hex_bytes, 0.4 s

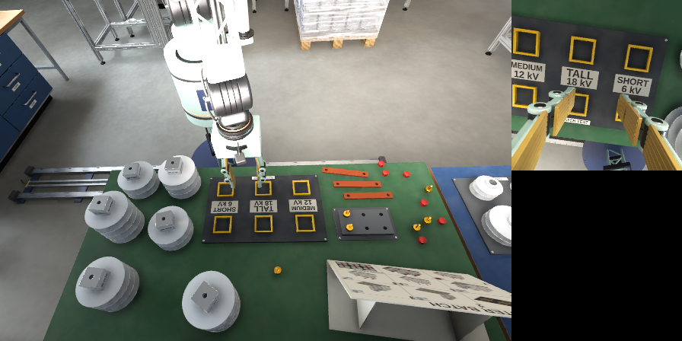R -71 690 446, 2 100 -1, -100 2 1, 74. Base. Camera 852, -5 82 57, 100 6 0

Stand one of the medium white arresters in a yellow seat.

69EC6E6F2800800800947800800800
